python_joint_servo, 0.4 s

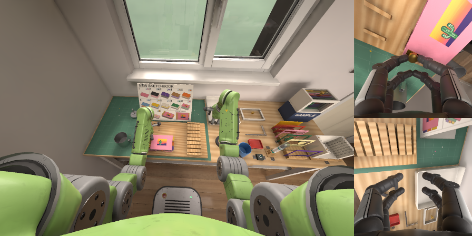R joints 4 -5 55 65 140 125 134, 574 -215 188, 25 4 -97, 97 -1 25, 39, tips 19 -28 147, 18 28 147, -18 28 147, -18 -28 147. L joints -1 6 11 90 116 142 148, 471 224 71, -6 13 -99, -90 -43 0, 17, tips 19 16 146, 18 -17 146, -18 -7 143, -18 6 143. Torso joints 778. Base. Head 2 55. Camera 107 3 834, 58 2 -82, 4 -100 0
right.servo_j([0.066, -0.094, 0.966, 1.135, 2.438, 2.179, 2.338])
right.gripper.move(0.039)
right.move_thumb(0.019, -0.028, 0.147)
right.move_index(0.018, 0.028, 0.147)
right.move_middle(-0.018, 0.028, 0.147)
right.move_ring(-0.018, -0.028, 0.147)
left.servo_j([-0.016, 0.106, 0.187, 1.573, 2.029, 2.486, 2.581])
left.gripper.move(0.017)
left.move_thumb(0.019, 0.016, 0.146)
left.move_index(0.018, -0.017, 0.146)
left.move_middle(-0.018, -0.007, 0.143)
left.move_ring(-0.018, 0.006, 0.143)
torso.move(0.778)
base.move(0.000, 0.000, 0.000)
head.move(0.042, 0.954)

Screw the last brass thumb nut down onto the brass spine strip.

right.move_middle(-0.018, 0.027, 0.147)
left.servo_j([-0.019, 0.044, 0.230, 1.600, 2.157, 2.303, 1.938])
left.gripper.move(0.002)
left.move_thumb(0.019, 0.010, 0.144)
left.move_index(0.018, -0.007, 0.143)
left.move_middle(-0.018, -0.008, 0.143)
left.move_ring(-0.018, 0.007, 0.143)
